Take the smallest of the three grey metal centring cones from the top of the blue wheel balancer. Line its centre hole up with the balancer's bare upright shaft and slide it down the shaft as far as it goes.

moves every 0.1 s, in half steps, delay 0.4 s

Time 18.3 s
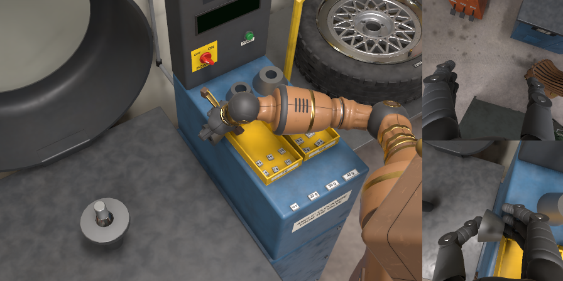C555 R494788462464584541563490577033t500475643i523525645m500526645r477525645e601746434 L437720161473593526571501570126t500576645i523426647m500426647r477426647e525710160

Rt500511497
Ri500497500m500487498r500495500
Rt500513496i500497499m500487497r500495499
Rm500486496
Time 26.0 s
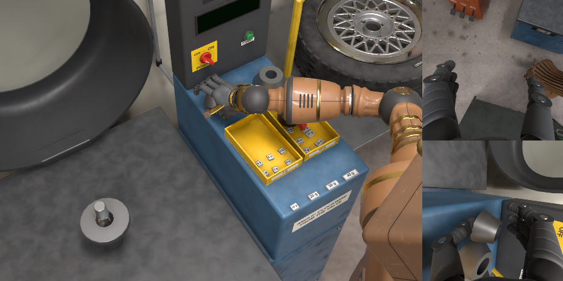C555 R494788487448564556456423547056t500461645i523535647m500534646r477535647e607738437 L437720161473593526571501570126t500576645i523426647m500426647r477426647e525710160

R494498499t500502501
R489498498
R487498497
R487496497t500502500
R487498497t500503500
R487498497
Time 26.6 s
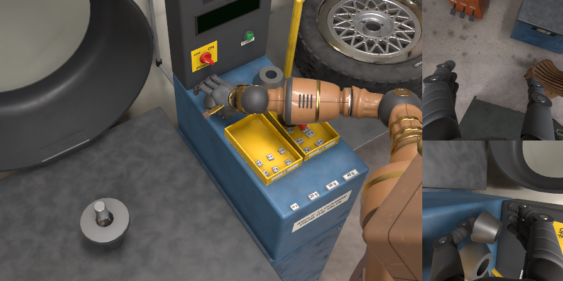C555 R493788487448564556456423547056t500461645i523535647m500534646r477535647e607739437 L437720162473593526571501570126t500576645i523426647m500426647r477426647e525710160

R490500492t500503499
R494498489
R495500487t500503499
R495500487
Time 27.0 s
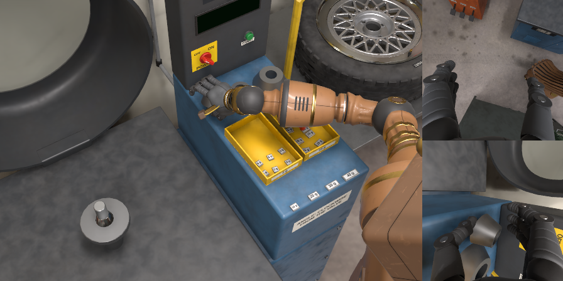C555 R490788486448564556456423547055t500462646i523535647m500534646r477535647e604744435 L437720162473593526571501570126t500576645i523426647m500426647r477426647e525710160

R493502485t500501500
R492502483t500499500
R492500483
R492498483
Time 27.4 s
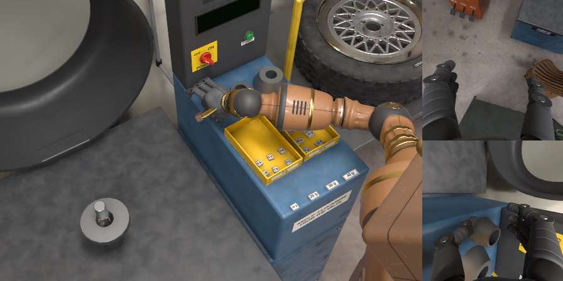C555 R488788484448564556456423547053t500464645i523535647m500534646r477535647e603747433 L437720162473593526571501570126t500576645i523426647m500426647r477426647e525710160

R491496486
R491496488
R494498493
R498498498
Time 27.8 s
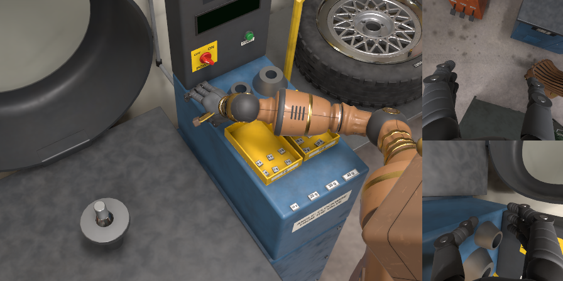C555 R487788480448564556456423547053t500464645i523535647m500534646r477535647e602750432 L437720162473593526571501570126t500576645i523426647m500426647r477426647e525710160

hold
hold
hold
R502498500497504503500t500491500i500509500m500509500r500508500
